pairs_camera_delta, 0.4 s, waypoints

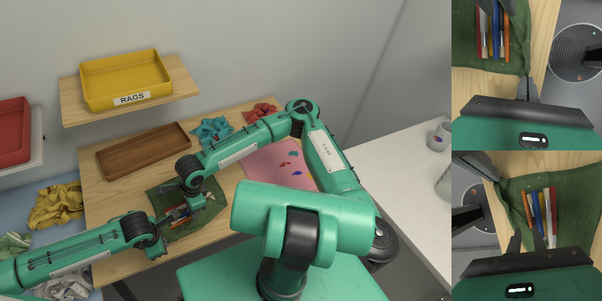R -110 198 972, -6 68 73, -47 -66 58, 24. L -194 291 930, 15 45 88, 38 80 -47, 2. Base. Camera 921, 1 -67 -74

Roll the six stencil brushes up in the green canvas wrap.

R: position x=+20 y=-16 z=+16 rotation rx=-4.7 ry=+3.3 rz=-1.1 grip=+9 | L: position x=+0 y=+0 z=+0 grip=+1
